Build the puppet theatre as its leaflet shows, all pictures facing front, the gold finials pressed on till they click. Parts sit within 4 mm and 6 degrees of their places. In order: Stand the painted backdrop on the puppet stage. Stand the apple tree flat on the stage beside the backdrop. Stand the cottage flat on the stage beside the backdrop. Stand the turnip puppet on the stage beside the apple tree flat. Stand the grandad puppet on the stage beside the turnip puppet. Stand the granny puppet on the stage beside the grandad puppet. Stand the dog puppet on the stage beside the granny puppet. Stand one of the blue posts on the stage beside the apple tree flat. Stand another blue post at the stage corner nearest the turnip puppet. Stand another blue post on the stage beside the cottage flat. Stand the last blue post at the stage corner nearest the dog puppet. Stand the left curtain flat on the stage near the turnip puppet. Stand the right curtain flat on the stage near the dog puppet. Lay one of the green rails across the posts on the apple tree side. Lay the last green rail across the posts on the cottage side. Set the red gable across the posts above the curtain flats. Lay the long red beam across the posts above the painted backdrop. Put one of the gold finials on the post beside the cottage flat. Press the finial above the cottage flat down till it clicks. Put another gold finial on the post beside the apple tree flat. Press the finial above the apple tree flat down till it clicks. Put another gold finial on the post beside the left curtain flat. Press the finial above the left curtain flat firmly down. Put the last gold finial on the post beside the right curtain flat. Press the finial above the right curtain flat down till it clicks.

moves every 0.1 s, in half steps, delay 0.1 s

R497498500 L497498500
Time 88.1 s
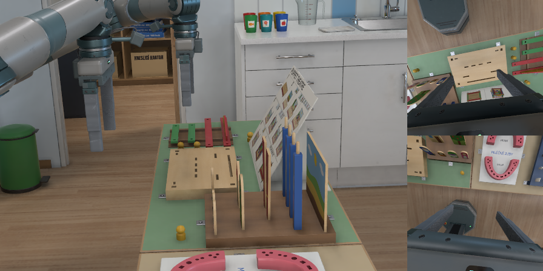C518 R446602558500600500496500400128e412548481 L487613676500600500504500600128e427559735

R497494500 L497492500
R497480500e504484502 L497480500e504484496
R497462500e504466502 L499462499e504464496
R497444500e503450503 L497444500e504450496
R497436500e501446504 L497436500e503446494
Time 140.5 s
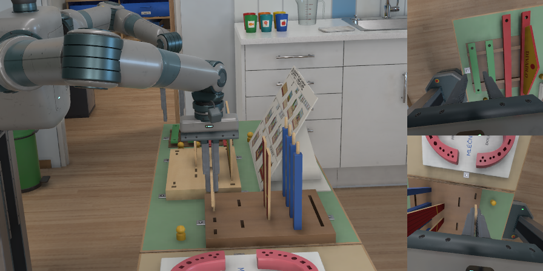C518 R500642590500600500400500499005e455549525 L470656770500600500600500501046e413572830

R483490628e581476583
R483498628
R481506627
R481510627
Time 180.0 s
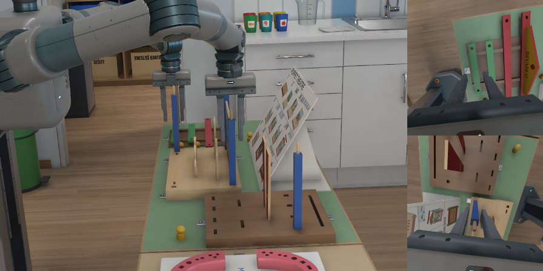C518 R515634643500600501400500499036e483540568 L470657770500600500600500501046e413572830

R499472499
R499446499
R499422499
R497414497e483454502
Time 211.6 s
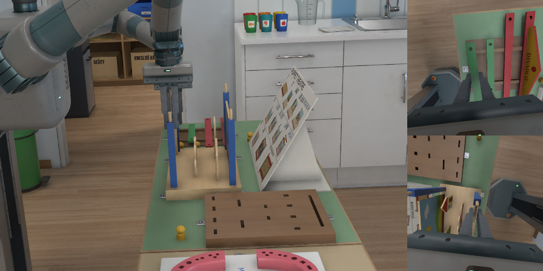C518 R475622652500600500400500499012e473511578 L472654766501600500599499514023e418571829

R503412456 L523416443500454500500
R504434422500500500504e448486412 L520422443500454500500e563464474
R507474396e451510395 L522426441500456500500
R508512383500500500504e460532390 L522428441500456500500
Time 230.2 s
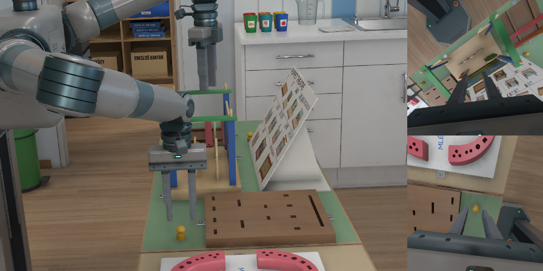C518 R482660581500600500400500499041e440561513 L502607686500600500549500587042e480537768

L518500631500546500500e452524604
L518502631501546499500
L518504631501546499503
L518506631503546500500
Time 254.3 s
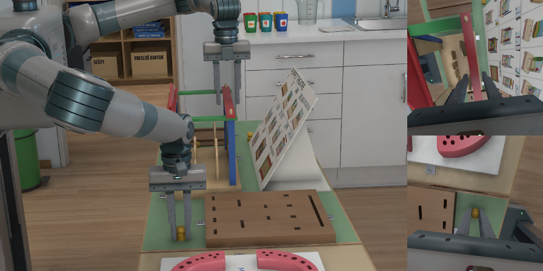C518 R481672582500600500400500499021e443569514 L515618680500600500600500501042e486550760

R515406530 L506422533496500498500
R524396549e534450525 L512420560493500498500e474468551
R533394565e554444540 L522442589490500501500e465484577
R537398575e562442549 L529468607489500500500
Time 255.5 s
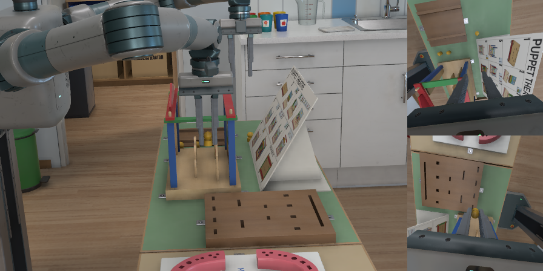C518 R502622619500600500400500499021e468541541 L528611729500598482600500501042e465556797

R546420588 L525566594490500498500e469546540
R548424589 L522576586490500498500e475546532
R548434592 L520588574e481548523
R546450588 L518598563494500500500e487550518
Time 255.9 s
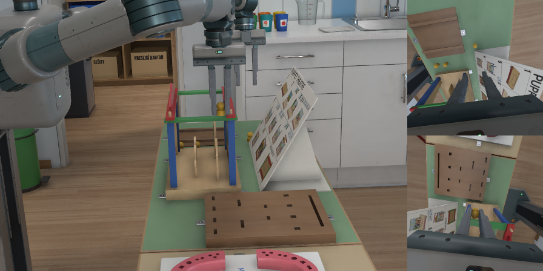C518 R510609635500600500400500499021e476533557 L533625745500597475600500501042e459564804

R533486565 L512606549496498498500e488554511
R519518535 L507612537e496556504
R505524509 L505610523499500499500e497552500
L502606511e504546493
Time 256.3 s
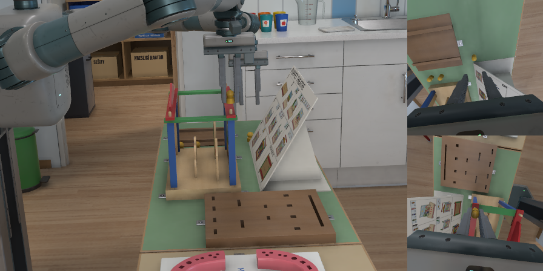C518 R515609644500600500400500499021e481533566 L535645753500596473600500501042e458574806

R497502497 L498586504
L499562501
L499534501
L499514499
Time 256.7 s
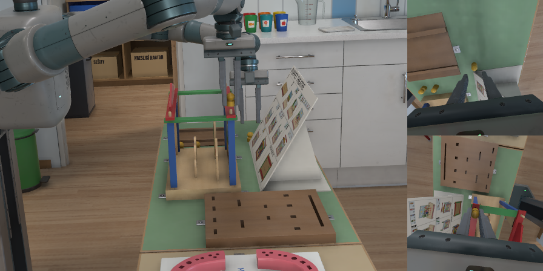C518 R515609644500600500400500499021e481533566 L535658754500596473600500501042e458579805

hold
hold
hold
hold
hold
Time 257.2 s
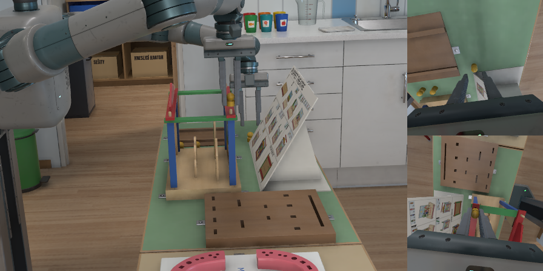C518 R515610644500600500400500499021e481533566 L536659753500596473600500501042e458579805

R499498496 L497496497
R497498494 L499496496
L499496496
hold
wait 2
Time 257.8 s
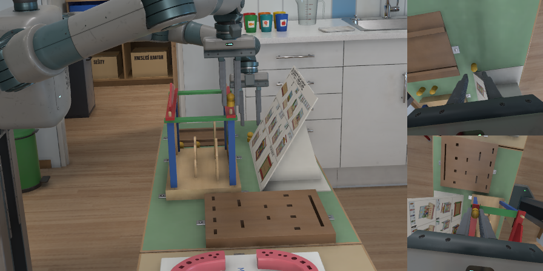C518 R515609643500600500400500499021e480534566 L536659753500596473600500501042e458579805

R499508499
R497518500
R497524500e507510504
R496522498
R497514497
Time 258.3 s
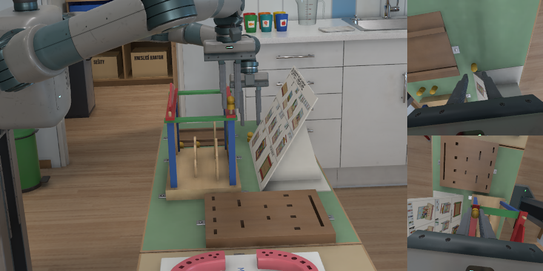C518 R515613644500600500400500499021e481535566 L536659753500596473600500501042e458579805

hold
hold
R499500499
hold
R499500499500500500513
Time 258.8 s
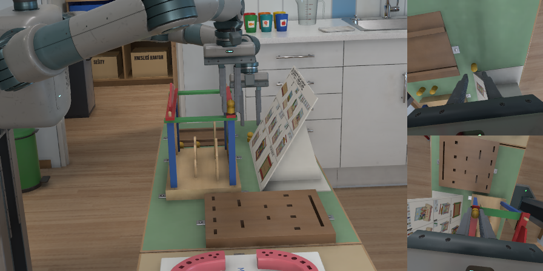C518 R515614644500600500400500499021e481535566 L536659753500596473600500501042e458579805

hold
hold
hold
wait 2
R497476497
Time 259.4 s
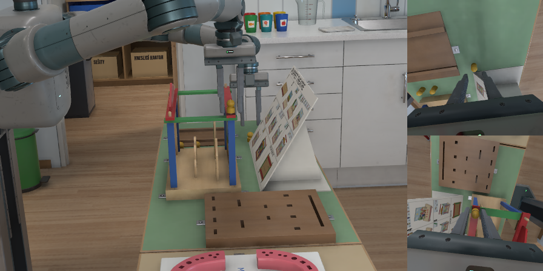C518 R515614644500600500400500499034e481535566 L536659753500596473600500501042e458579805

R497454497
R496444498
R496452498
R499468499
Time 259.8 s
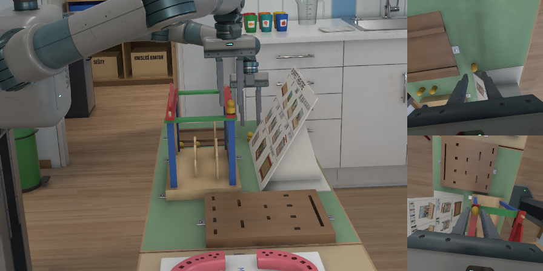C518 R515607643500600500400500499034e480532566 L536659753500596473600500501042e458579805

hold
hold
hold
R497498497500500500466
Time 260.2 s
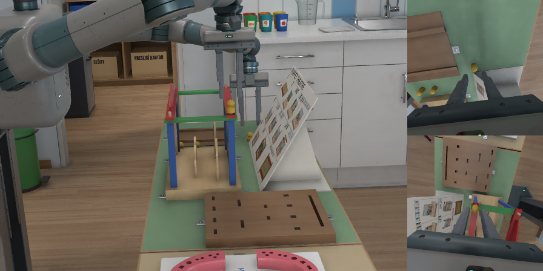C518 R515604644500600500400500499034e480531566 L536659753500596473600500501042e458579805

hold
hold
hold
hold
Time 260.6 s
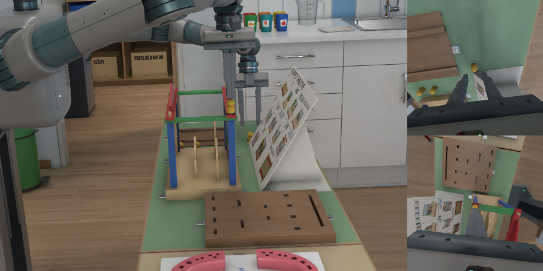C518 R515604644500600500400500499000e480531566 L536659753500596473600500501042e458579805

hold
R496506498
R496514498
hold
R499506499
hold
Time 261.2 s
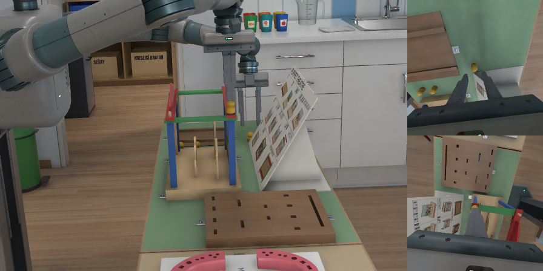C518 R515606644500600500400500499000e480532566 L536659753500596473600500501042e458579805

hold
R499510499
R499518499
R497524497
R497530497
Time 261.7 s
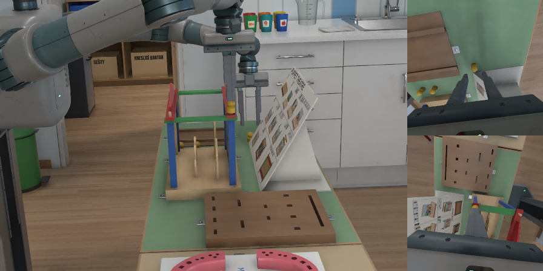C518 R515606644500600500400500499000e480532566 L535658753500596473600500501042e458579805

hold
hold
hold
R499508496 L499516499
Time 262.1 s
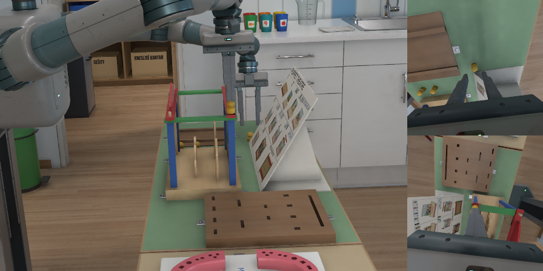C518 R515606644501600500400501499000e480532566 L535658753500596473600500501042e458579805

R497484491500500503510e496490501 L499536499
R495454480500500500509e483472491 L499552499
R489428461500500500520 L497554500
R476432427 L494542500
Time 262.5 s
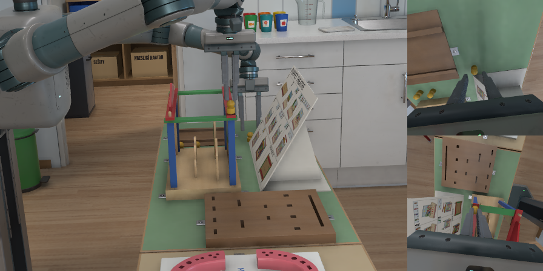C518 R515603642500600500400500499010e477528564 L536666753500596473600500501042e459583804

R470454397500500500540 L494532497
R470474377500500500540 L499518496
R472484379500500500538 L499508496
R475488400e450510426
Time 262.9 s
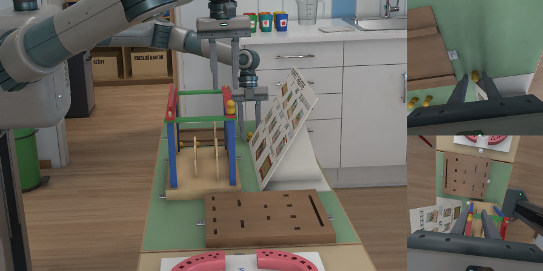C518 R511595624501600500400501499050e467529547 L535671753500596473600500501042e459586804

R480490429e462506451
R487494460
hold
hold
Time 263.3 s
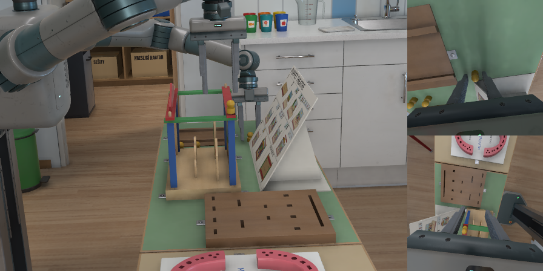C518 R508593612501600501400501499060e462529540 L535672753500596473600500501042e459586804

hold
hold
hold
hold
L500498500500500500460
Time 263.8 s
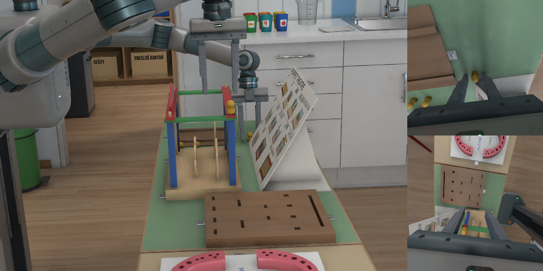C518 R508593612500600500400500499060e462529540 L535672753500596473600500501042e459586804

L500498500500500500460
L499498499500500500464
hold
hold
L497498500
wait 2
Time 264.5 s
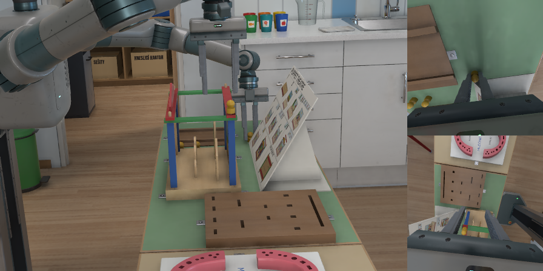C518 R508593612500600500400500499060e462529540 L535672753500596473600500501021e459586804

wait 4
L497470500
L496438498
L495402491e495456510
L491386484e497448508
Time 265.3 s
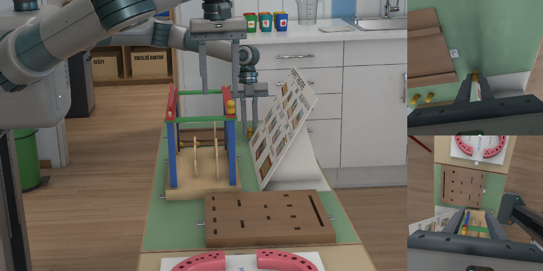C518 R508593612500600500400500499060e462529540 L535665753501596473600500501021e458584805

L485378475e500448506
L480380470e503448503
L475384458499500501500e503452500
L471386451e503454497
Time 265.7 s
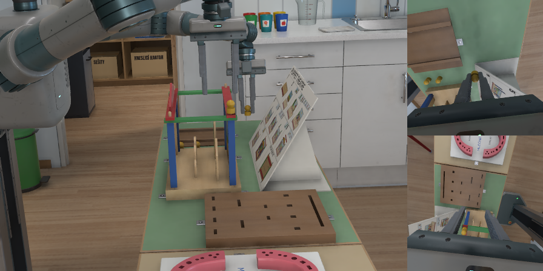C518 R508593612500600500400500499060e462530540 L532642748501596473600500501021e457572807

L467390441e507456493
L463398436e513458488
L459404429e513456485
L457406425
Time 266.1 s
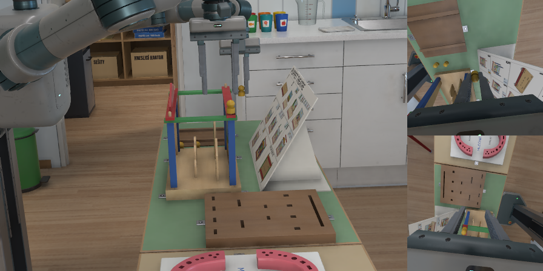C518 R508593612500600500400500499060e462529540 L526623737501596473600500501021e457564806

L455410422
L453414421500500500500
L451430418
L452450419
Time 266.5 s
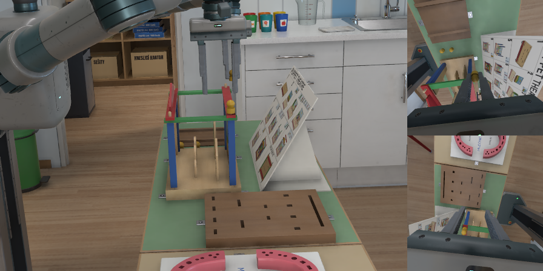C518 R508593612500600500400500499060e462530540 L518608722501596473600499501021e460556803

L465486442
L483516470
L493524490
hold
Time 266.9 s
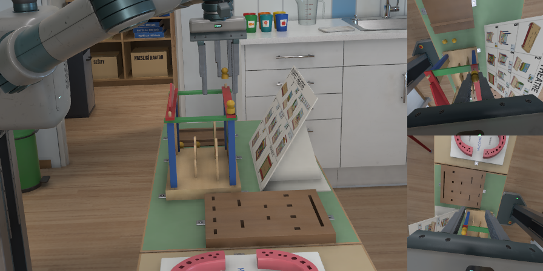C518 R508593612500600500400500499060e462530540 L514608715501596473600500501021e463556800

L497504500
L497500500
hold
hold
L499508501
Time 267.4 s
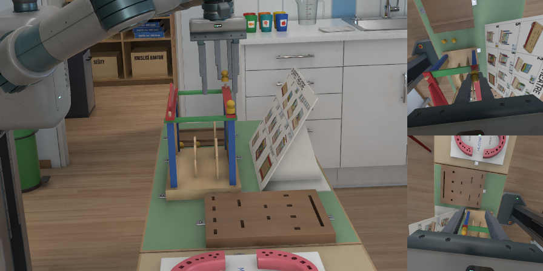C518 R508593612500600500400500499060e462530540 L514609715501596473600500501021e463556800

L497516500e504502496
L497522500
L497520500
L497514500
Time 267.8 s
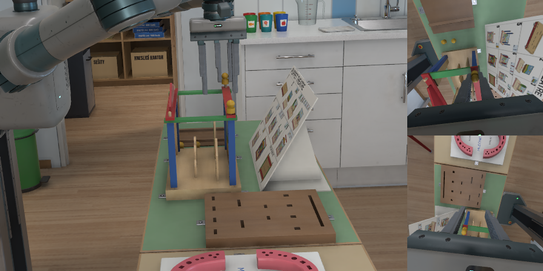C518 R508593612500600500400500499060e462529540 L514612715501596473600500501021e463557801

hold
hold
L499502501500500500513
hold
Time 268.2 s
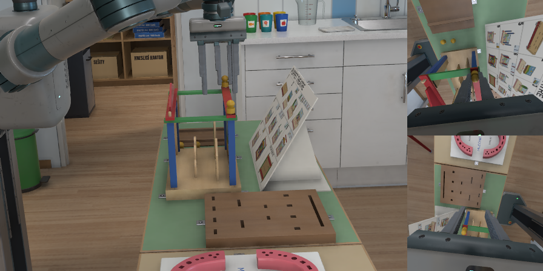C518 R508593612500600500400500499060e462529540 L514613715501596473600499501021e462558801

hold
hold
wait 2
L497478500508500500500
L499460501517500501500
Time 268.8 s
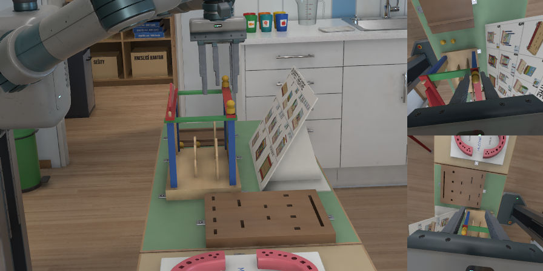C518 R508593612500600500400500499060e462529540 L514613715501596473600500501034e462558801

L499454501528500501500
L497464503535500500500
L498472504535500500500
L498478504530500500500
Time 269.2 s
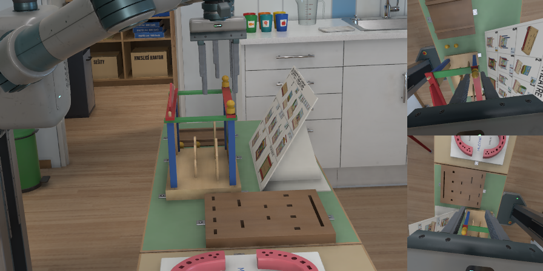C518 R508593612500600500400500499060e462529540 L514607716500599490600500501034e468549792

hold
L497494503508500500500
hold
hold
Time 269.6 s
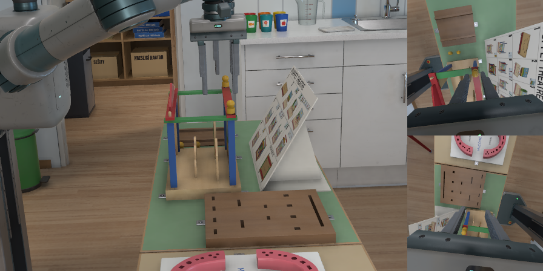C518 R508593612500600500400500499060e462529540 L514605716500600500600500501034e470546788

hold
L499498499499500499466
hold
hold
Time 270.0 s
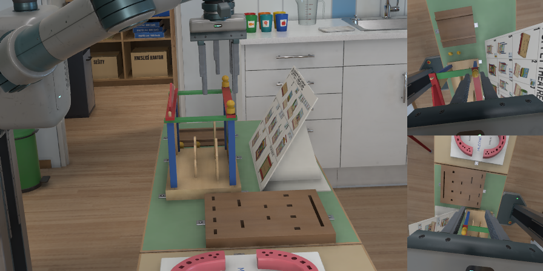C518 R508593612500600500400500499060e462529540 L514605716500600500600500501001e470546789

L497498500500500500500
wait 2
L499506501
L499512501
L496512501
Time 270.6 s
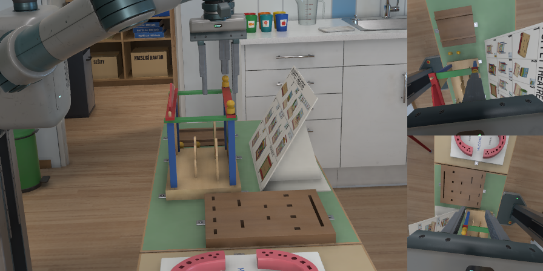C518 R508593612500600500400500499060e462529540 L514605716500600500600500501000e470547789

L497506500
hold
hold
L497510500
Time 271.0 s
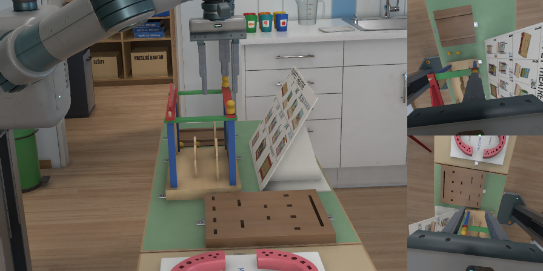C518 R508593612500600500400500499060e462529540 L514606716501600500600499501000e470547789

L496518501
L496526501e503510500
L497530503
L499530501
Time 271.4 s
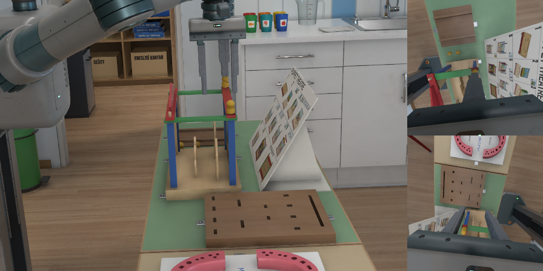C518 R507593612501600500400501499060e462529540 L514606716501600500600499501000e470547789

L497530503
hold
L497530503
hold
L497526503
L497504503
L493478504500500503510
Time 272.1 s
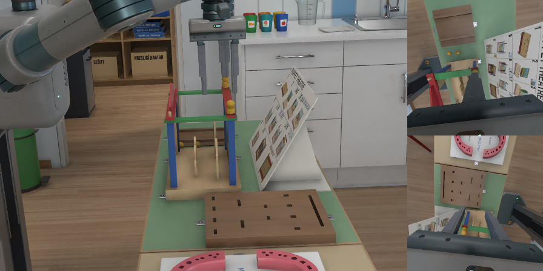C518 R508593612500600500400500499060e462529540 L514606716501600500600499501000e470547789

L471462513497500503508
L445458524494500500505
L422492534493500498500
L414536539492500500511e445526570
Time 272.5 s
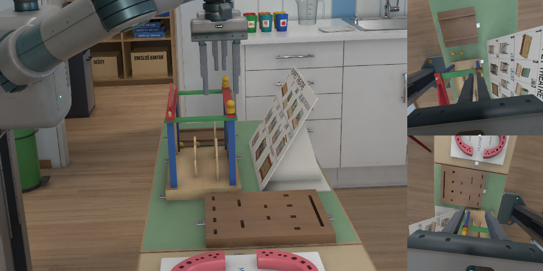C518 R508593612500600500400500499060e462529540 L507602719501600497600499501015e465545795

L418572541491500503500
L422588540491500503507
L424594536491500503500
L425596534492500500505
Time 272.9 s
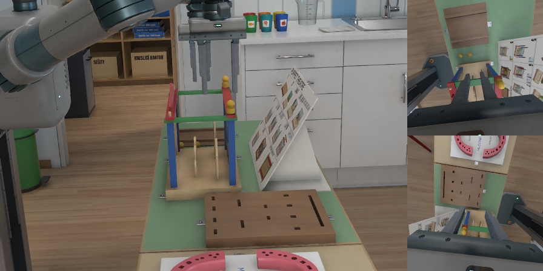C518 R508593612500600500400500499060e462529540 L493616726500600492600500501029e455554807

L431598532493500501500
L437602529494500500504e448554543
L445608524494500500500e453554535
L454612521e461554528
